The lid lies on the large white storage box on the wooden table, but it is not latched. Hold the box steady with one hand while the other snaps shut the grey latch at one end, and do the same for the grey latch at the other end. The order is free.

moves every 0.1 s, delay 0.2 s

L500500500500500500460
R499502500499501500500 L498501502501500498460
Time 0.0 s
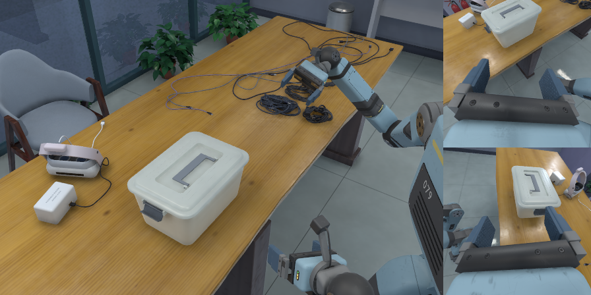C539 R560678542433536434425469559094e662731557 L537679385463543583593523529094e578733284

R496506501499503500500 L495504505502499495460
R492513502497507500500 L488509510504497489500
R488521504495510501500 L480515515506496483468
R485529505494512501500 L472520521508495478500
R483534506493514501500 L466524526509494475500
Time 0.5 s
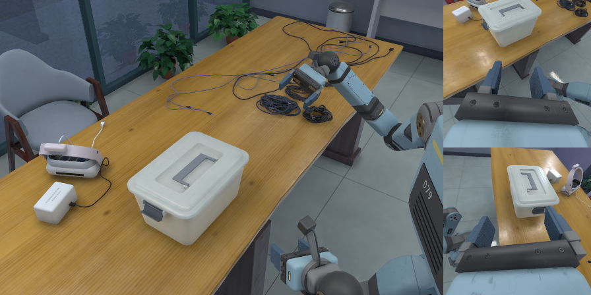C539 R556686543426531441433472569094e664735553 L531684391469543585594501534041e577736290

R482537507493515501500 L463527527509494474500
R482538507494515500500 L461528528509494474500
R482538507494515500500 L460528528509494475500e495512539
R482538507494514501500 L460527529509494475500
R481538507493514501500 L460527530509494475500
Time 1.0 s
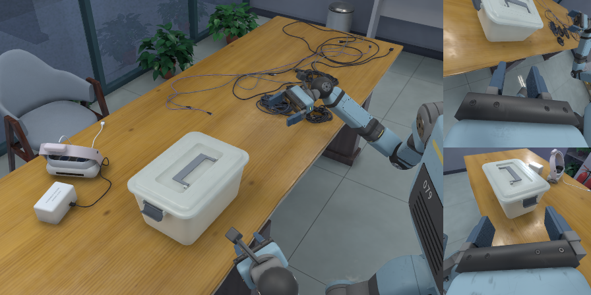C539 R546706547411524460456481588094e667746539 L510699406480541589578451540041e574743309

R481537507493514501500 L461527530509494476500
R480537506494514501500 L462527530509493475500
R479537506494514500500 L463526531509493474500
R478536505493515500500 L464525533510494474500e493497542
R476534504493515501500 L467524533510494473500e493495543
